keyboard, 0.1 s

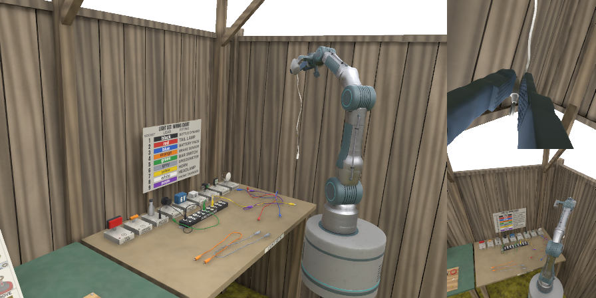R 434 -18 1960, -24 26 93, -97 0 -25, 10. Base. Camera 1619, 1 23 97, 100 -5 0

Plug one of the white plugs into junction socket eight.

> x4
